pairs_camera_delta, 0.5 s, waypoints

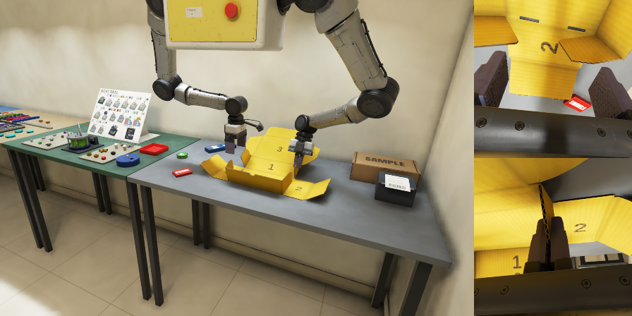R 253 30 1137, -21 98 6, 89 21 -40, 2. L -5 -46 1142, -2 93 37, -46 32 -83, 94. Base. Camera 503, 2 -93 -37

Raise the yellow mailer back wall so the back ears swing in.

R: position x=-13 y=+9 z=-21 rotation rx=+21.3 ry=+5.3 rz=-10.7 grip=-2 | L: position x=+0 y=+0 z=+0 | base forward=+0 left=+0 turn_left=+0.0
